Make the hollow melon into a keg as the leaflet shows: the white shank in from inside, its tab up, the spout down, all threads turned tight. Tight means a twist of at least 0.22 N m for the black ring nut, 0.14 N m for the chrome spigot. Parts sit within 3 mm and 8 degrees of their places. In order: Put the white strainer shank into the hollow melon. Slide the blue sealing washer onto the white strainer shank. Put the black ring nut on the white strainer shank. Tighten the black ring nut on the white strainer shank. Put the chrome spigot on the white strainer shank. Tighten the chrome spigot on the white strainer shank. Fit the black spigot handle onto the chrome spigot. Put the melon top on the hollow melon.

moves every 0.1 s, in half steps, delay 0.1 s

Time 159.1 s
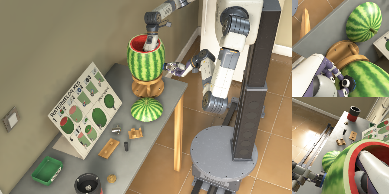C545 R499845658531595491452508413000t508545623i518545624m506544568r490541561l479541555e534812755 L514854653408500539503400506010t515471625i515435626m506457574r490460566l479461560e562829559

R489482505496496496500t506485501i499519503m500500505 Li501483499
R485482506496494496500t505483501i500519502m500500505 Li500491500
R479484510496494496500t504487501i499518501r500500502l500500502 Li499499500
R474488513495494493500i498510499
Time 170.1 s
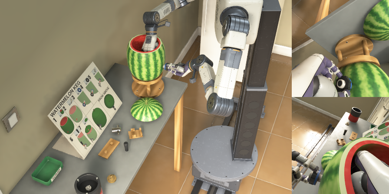C545 R497846659530595492455507411000t515537624i519553626m506545563r490542556l478542551e534812755 L513854652408499540496401489019t516476624i514429625m506455562r490458556l478459551e565827555

L502500502448498521500
hold
hold
hold
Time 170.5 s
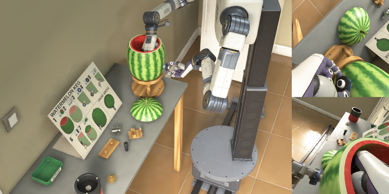C545 R497846659530595492455507411000t516537624i519553626m506545563r490543556l478542551e534812755 L513854652408499539510403521019t515476624i516429625m506455562r490457556l478458551e563831562

hold
hold
hold
hold
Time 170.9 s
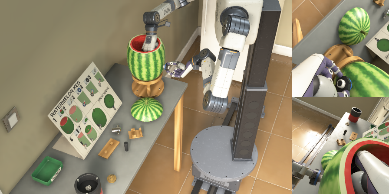C545 R497846659530595492455507411000t516537624i519553626m506545563r490543556l478542551e534812755 L513854652408499539509403520019t515476624i516429625m506455562r490457556l478458551e563831562

Rt503516494i500485494 L502502502t500491498i500510498
Rt503515494i500486494 Lt500498500i500502500
Rt504514495i501487495 Lt500501500i500498500
Ri502488495 Lt500503500i501496500
Ri502488496 Lt499507500i500493500m500500501r500500501l500500501
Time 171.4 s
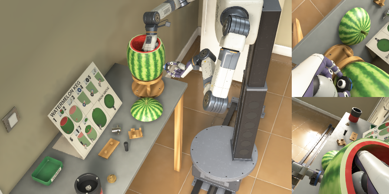C545 R498846659530595492455507411000t516537624i516553626m506545563r490543556l478542551e534812755 L514855652408499539509403520022t515478625i516427626m506455562r490457556l478458551e564831562

Rt504513496 L500500500t499508500i500493500m500501505r500502503l501502503
Ri502488496 Lt499506500i499496500m500502507r500503504l501502506
Lt500502500m500502508r500501505l500501503
L500500500513500495500m500500506r500501503l501502503
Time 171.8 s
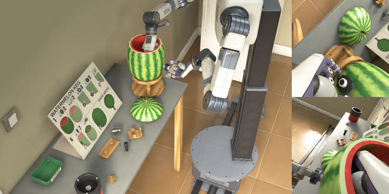C545 R498846659530595492455507411000t516538624i516554626m506545563r490543556l478541551e534812755 L514855653408499539509402519031t514485625i515421626m506457570r490459561l478460556e564831562

L498500500551500479500m500500504r500500502l501502503
Rt503512496 L500500500584500463500m500499503r500500502l501501503
L500500498601500457500r500500502
L500500498605502457500r500500502l500500501
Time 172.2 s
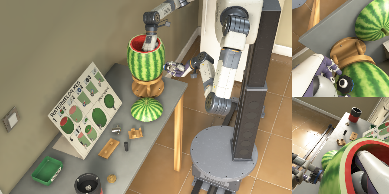C545 R498846659530595492455507411000t516538624i516554626m506545563r490543556l478542551e534812755 L513855653408499538488406469031t515485625i515421626m506456574r490460563l479461558e567823550

L502500500603502457500r500500502l500500501
L502498502599502458500r500500502
L504500502593504462500
L506504501586504463500
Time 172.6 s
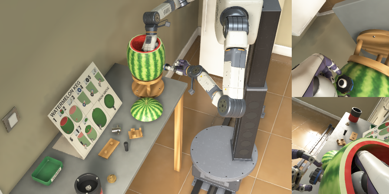C545 R497846659530595492455507411000t516538624i516554626m506545563r490543556l478542551e534812755 L513854653408499538465458416032t515485625i515421626m506456574r490460566l478461559e586821545

L504504498586502463500e625550576
L500502498595500460500
L498500498603498459500
L498500498605498457500
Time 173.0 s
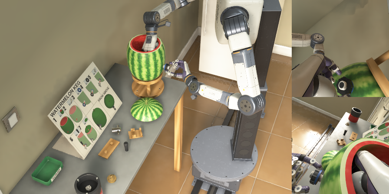C545 R498846659530595492455507411000t516538624i516554626m506545563r490543556l478541551e534812755 L514855653408500540462531413032t515485625i515421626m506456574r490460566l478461559e606831561

L498500500605498457500
L500500502603500457500
L500500502603500457500
L500500502601498457500
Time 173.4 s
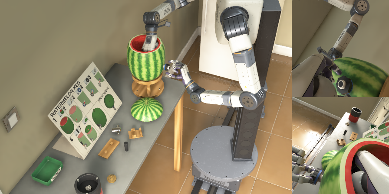C545 R498846659530595492455507411000t516538624i516554626m506545563r490543556l478542551e534812755 L514855652408500540483591462032t515485625i515421626m506456574r490460566l478461559e609838578

L500500504603498455500
L500500504603500457500
Rt502512496 L500500504603500457500
L500500504601500457500
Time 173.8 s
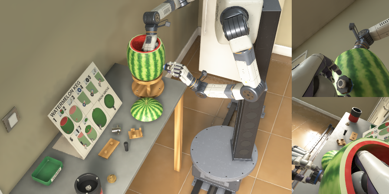C545 R498846659530595492455507411000t516538624i516554626m506545563r490543556l478541551e534812755 L513855652408499539515592536032t515485625i515421626m506456574r490460566l478461559e614840595

L502500504576500466500
L500498502536500484500
hold
hold
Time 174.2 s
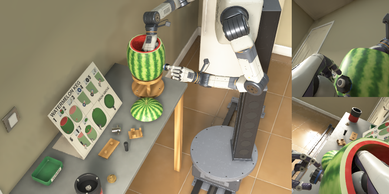C545 R498846659530595492455507411000t516538624i516554626m506545563r490543556l478542551e534812755 L514855652408499539527571565032t515485625i515421626m506456574r490460566l478461559e618839601

L500500502
hold
hold
L500498502
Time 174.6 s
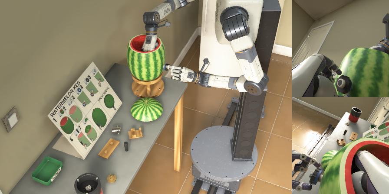C545 R498846659530595492455507411000t516538624i516554626m506545563r490543556l478541551e534812755 L514855653408499539527571565032t515485625i515421626m506456574r490460566l478461559e618839601

hold
hold
hold
Lt500498500i500501500
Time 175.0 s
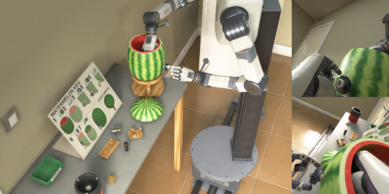C545 R498846659530595492455507411000t516538624i516554626m506545563r490543556l478542551e534812755 L513854653408500539527571565032t515485625i515421626m506456574r490460566l478461559e618839601

L500502498t500487500i500512500
L498502496
Lt500489500i500512500
Lt501498499i501504499
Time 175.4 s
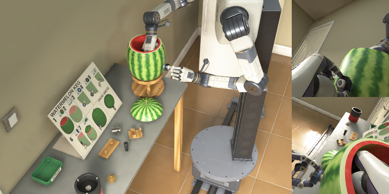C545 R498846659530595492455507411000t516538624i516554626m506545563r490543556l478541551e534812755 L513855652408499539527571565020t515477625i515429626m506456574r490460566l478461559e618839601

Lt501492497i501509497m500500497r500500497l501499498
L498500500494500503500t501487496i502513496
L498500502458500518500m500500497r500500497l501500497
L500500500420500534500t501485497i502514497m500500497r500500497l501500498
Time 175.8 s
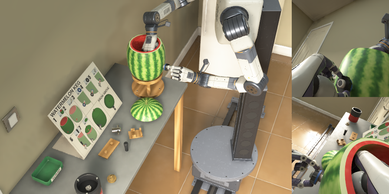C545 R498846659530595492455507411000t516538624i516554626m506545563r490543556l478541551e534812755 L513855652408500539523580556019t515477624i515430625m506456571r490460563l479460557e617840599

L500500498403500542500m500500497l500500498
L500502498399500543500m500500497r500500497l500500498
L500502500399500543500m500500497r500500497l500500498
R500500500 L500500500399500543500
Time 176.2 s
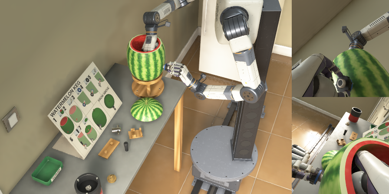C545 R498846659530595492455507411000t516538624i516554626m506545563r490543556l478541551e534812755 L513855652408500538490597477019t516476624i516430625m506456567r490460559l479460554e611840585

L500500500399500543500t499486497m500500497r500499497l500499498e479478411
L500500500397502543500
L498500500397502543500m500500497l500499498
L498500500397500543500
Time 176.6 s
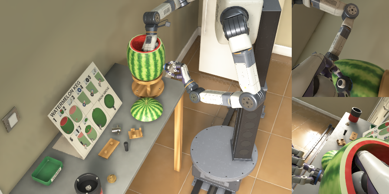C545 R497846659530595492455507411000t515538624i516554626m506545563r490543556l478542551e534812755 L513855652408499539467556424019t516476624i516430625m506456565r490459557l478459552e607834567

L500500500399500541500m500499498r500499499l500499499
L500500500399500539500
L500500500405500538500
L498496500414500537500r499499499
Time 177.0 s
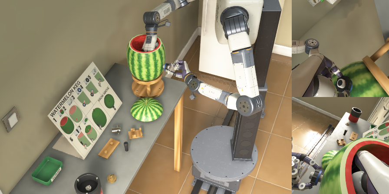C545 R498846659530595492455507411000t515538624i516554626m506545563r490543556l478542551e534812755 L513855653408499539462480410019t515476624i516430625m506455563r490458556l478459551e596825550

L496496498411498539500e361452445
L496500496405498540500e375472483
L498504498397500539500
L500502498397500539500
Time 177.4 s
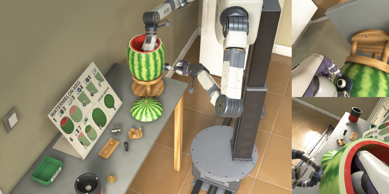C545 R497846659530595492455507411000t515538624i516554626m506545563r490543556l478541551e534812755 L513855652408498539479418447019t515476624i516429625m506455563r489458556l478458551e570819545

L500500500424500530500
L502500502462498512500
hold
L500500500
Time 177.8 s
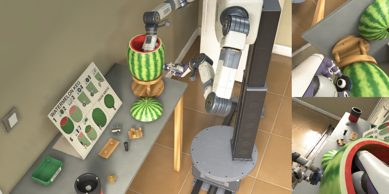C545 R498846659530595492455507411000t516538624i516554626m506545563r490543556l478541551e534812755 L513855652408500539491403479019t515476624i516429625m506455563r489458556l478458551e565824552

L500500500502500500500
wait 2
Lt500487497r500499500
Lt500494499i500507499
Lt500501500i500499500r500501500
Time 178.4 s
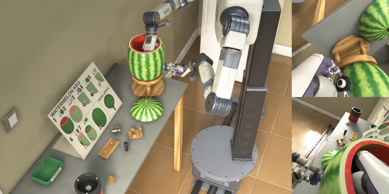C545 R498846659530595492455507411000t516538624i516554626m506545563r490543556l478541551e534812755 L513855652408499539491403478019t515476624i516429625m506455563r490457556l478458551e565824551

Lt500502500i500498500r500501500
Lt500504500i501496500
Lt500508500i500493500m500501503r500501502l500501501
Lm500501506r500501504l501503503
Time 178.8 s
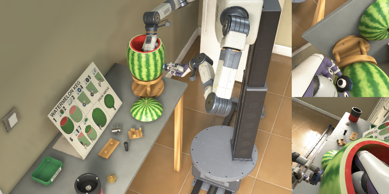C545 R498846659530595492455507411000t516538624i516554626m506545563r490543556l478541551e534812755 L513854652408499539491403478024t515479625i516426626m506455563r490458556l478458551e565824551

Rt501513495 Li499497500l501502505
Lt500501500m500500506r500501506l500500504
L500502500525500489500m500500506l500500503
L500502500567500471500r500500504
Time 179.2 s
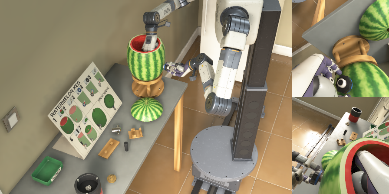C545 R498846659530595492455507411000t515538624i516554626m506545563r490543556l478541551e534812755 L513854653408499539491403476031t515485625i515421626m506456570r490460562l478460556e566823550

L500500498593500462500r500500502l501500502
L500498498597502460500m500500501r500500502e582484467
L502500502593502462500l501500502
L504502502586502463500r500500501
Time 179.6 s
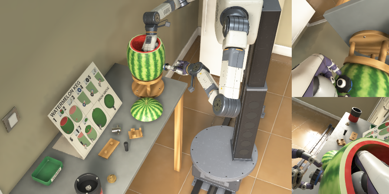C545 R497846659530595492455507411000t515538624i516554626m506545563r490543556l478542551e534812755 L512854653408499538469442424031t515485625i515421626m506456574r490460565l479460558e582820544

L504502500582502465500
L502502498590502463500
L500502498599500460500
L498500498603498459500
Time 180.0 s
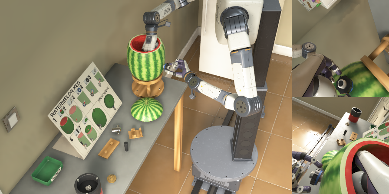C545 R498846659530595492455507411000t515538624i516554626m506545563r490543556l478541551e534812755 L513855653408500540461510409031t515485625i515421626m506456574r490460566l479461559e604830559

L498498500601498459500
L498500500603498457500
L500500502603500457500
L500500502601500459500
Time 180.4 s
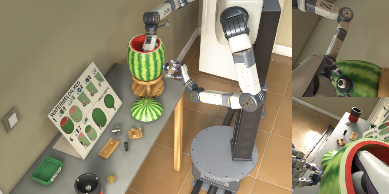C545 R497846659530595492455507411000t515538624i516554626m506545563r490543556l478542551e534812755 L513855652408500539476580444031t515485625i515421626m506456574r490460566l479461559e608838575

L500500502601500457500
L500500502601498457500
L500500504603498457500
L500500504603500455500
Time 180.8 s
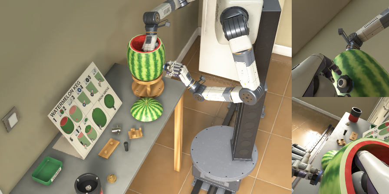C545 R497846659530595492455507411000t515538624i516554626m506545563r490543556l478541551e534812755 L513855652408499539506599515031t515485625i515421626m506456574r490460566l479461559e612841592

L500500504599500456500
L502500502565500473500
hold
L500498500504500498500
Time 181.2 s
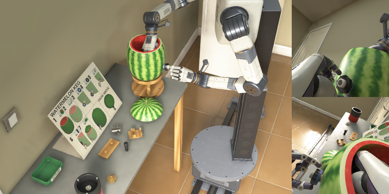C545 R498846659530595492455507411000t515538624i516554626m506545563r490543556l478541551e534812755 L513855652408499539527571565031t515485625i515421626m506456574r490460566l479461559e618840601

hold
hold
L500500502
Lt500495500i500505500
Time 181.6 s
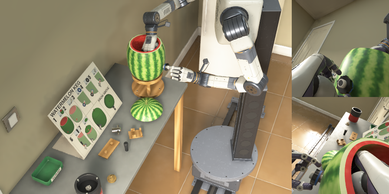C545 R497846659530595492455507411000t515538624i516554626m506545563r490543556l478541551e534812755 L513855652408499539527570566031t515485625i515421626m506456574r490460566l479461559e618840601

Lt500488500i500513500
Lt500488500i500513500
Lt500498499i500503499
Lt500494498i501506498m500500499r500500499l500500499
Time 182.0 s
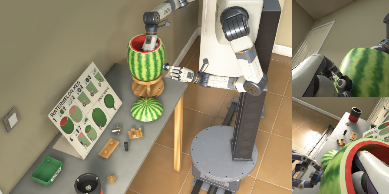C545 R497846659530595492455507411000t515538624i516554626m506545563r490543556l478542551e534812755 L513855652408499539527570566020t515477625i514429626m507456574r490460566l479461559e618840601

Lt501488497i502512497m500500497r500500497l500500497
L500500500494500501500t501485497i502514497
L500500500462500514500m500500497r500500497
L500500500424500532500i502514497m500500497r500500497l501499498
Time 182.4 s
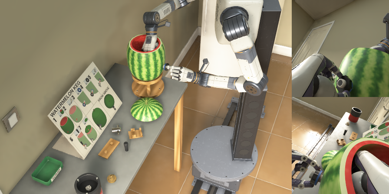C545 R498846659530595492455507411000t515538624i516554626m506545563r490543556l478542551e534812755 L513855653408500539526574562019t515477624i515430625m507456571r490460563l479461557e617840599

L500500500403500542500t500486497m500500497l501499498
L498502498399500543500m500500497r500500497l501499498
L498502498399500543500m500500497r500500497l500500498e469492418
L500500500397500543500
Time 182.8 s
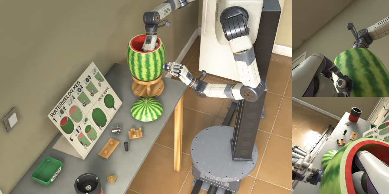C545 R498846659530595492455507411000t515538624i516554626m506545563r490543556l478542551e534812755 L513855652408500538499600498019t516477624i515430625m507456568r490460560l479460554e610840585

L500500500397502543500m500500497r500499497l500500498
L500502500399502541500
L500502498399500543500
L500502498399500543500i502515496m500499498r500499499l500499499
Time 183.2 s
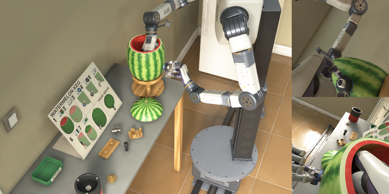C545 R498846659530595492455507411000t515538624i516554626m506545563r490543556l478541551e534812755 L513855653408499539468558425019t516476624i515430625m507456564r490459557l479460552e607835568

L498500500397500541500
L498500500397500541500
Rt503512496i502488496 L500500500405500538500r499499499l500499499
L498498500414500537500
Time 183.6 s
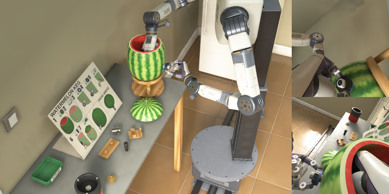C545 R498846659529595492455507411000t515538624i516554626m506545563r490543556l478541551e534812755 L513855653408499539461491408019t515477624i515430625m507455563r490459557l478459551e597826551

L496498498412498537500e362450441
L496500496405498538500e374468476
L500502496397500539500
L500502498397500541500
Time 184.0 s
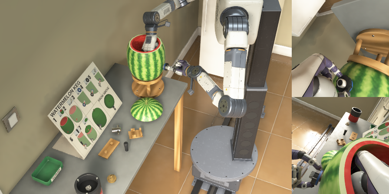C545 R497846659530595492455507411000t515537624i516553626m506545563r490543556l478541551e534812755 L512854653408498539475426437019t516476624i515430625m507455563r490458556l478458551e571819545

L500500498418500531500
L500500498460498516500
L500500500490498503500
hold
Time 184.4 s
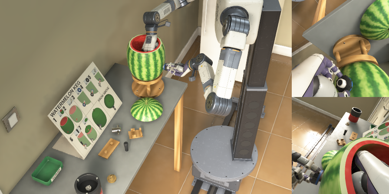C545 R498846659530595492455507411000t516537624i516553626m506545563r490543556l478541551e534812755 L512855653408499539492403478019t515477624i515430625m507455563r490458556l478458551e565824552

hold
Lt500493499i501507499
Lt501500500i500501500
Lt500502500i500498500
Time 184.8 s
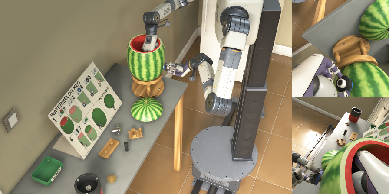C545 R498846659530595492455507411000t515537624i516553626m506545563r490543556l478541551e534812755 L512855653408500539491403478020t515477624i515430625m507455563r490458556l478458551e565824552

Lt500504500i500496500
Lt499508500i500493500m500501503r500501502l500501501
Li500493500m500501507r500502506l501503503
Lt500504500i500496500m500502507r500501505l500501504
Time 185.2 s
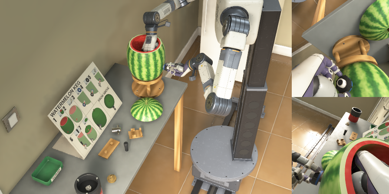C545 R498846659530595492455507411000t516537624i516554626m506545563r490543556l478541551e534812755 L512855653408500539491403478028t515483625i515424625m507456564r490459557l478459551e565824552

L500500500m500501507l501502504
L500500500523500490500m500500505r500500502l501501505
L500500500563500475500r500500502l501501504
L500500498590500463500l500500504
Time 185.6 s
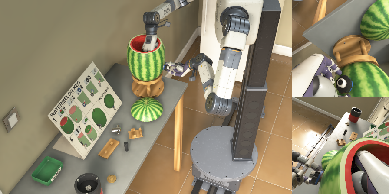C545 R498846659530595492455507411000t516537624i516554626m506545563r490543556l478541551e534812755 L512855653408500539486407466031t515485625i515421625m507457573r490460562l479461557e568821548

L500500498599502458500r500500502l500500502
L502500502597502460500m500500501r500500502
L504502502591502461500r500500502
L506504501586502463500r500500502
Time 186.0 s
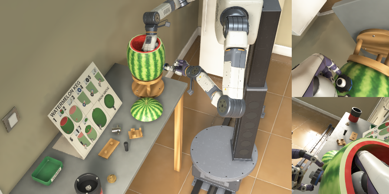C545 R497846659530595492455507411000t516538624i516554626m506545563r490543556l478541551e534812755 L512854653408500538465459416031t515485625i515421625m507457574r490460564l478461560e589823547

L502502498591502461500e602548577
L500502498599500460500
L496500498601498459500
L498500498603498457500
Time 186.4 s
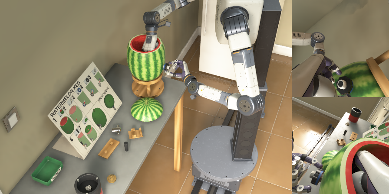C545 R498846659530595492455507411000t516538624i516554626m506545563r490543556l478541551e534812755 L513855653408500540463532413031t515485625i515421625m507457574r490460566l478461560e605832563

L498500500603498457500
L500500502601498459500
L500498502601498459500
L500500502603500457500
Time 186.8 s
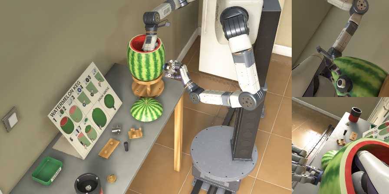C545 R498846659530595492455507411000t516538624i516554626m506545563r490543556l478541551e534812755 L513855652408500539484591463031t515485625i515421625m507457574r490460566l478461560e609839581

L498500502601500457500
L500500504601500457500
L502500504601500457500
L502500504597500458500e534494560
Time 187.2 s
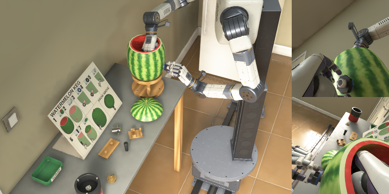C545 R497846659530595492455507411000t516538624i516554626m506545563r490543556l478541551e534812755 L512855652408499540518588544031t515485625i515421625m507457574r490460566l478461560e614841596

L500500502561498472500
hold
L498500500502500498500
hold
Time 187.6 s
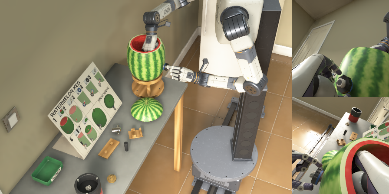C545 R498846659530595492455507411000t516538624i516554626m506545563r490543556l478541551e534812755 L512855652408500539527570566031t515485625i515421625m507457574r490460566l478461560e617840601

hold
hold
Lt500494500i500506500
Lt500488500i500512500
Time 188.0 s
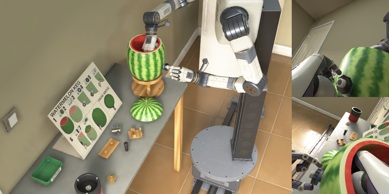C545 R498846659530595492455507411000t516538624i516554626m506545563r490543556l478541551e534812755 L512855653408500539527570565031t515485625i515422625m507457574r490460566l478461560e617840601

Lt500488500i500512500
Lt500499500i500502500
Lt500496498i501505498m500500499r500500499l501500499
Lt501490497i502511497m500500497r500500497l501500497
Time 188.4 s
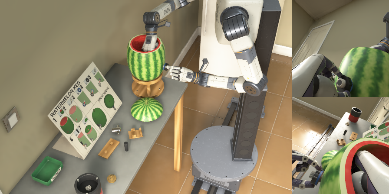C545 R498846659530595492455507411000t516538624i516554626m506545563r490543556l478541551e534812755 L512855653408500539527571565021t515478625i515429626m507457574r490460566l478461560e617840600

Rt501513496 L500500500494500503500t501486497i502514497
L500500500458500518500m500500497r500500497
L500500500420500534500t500486497i501514497m500500497r500500497l501499497
L500500498401500542500m500500497
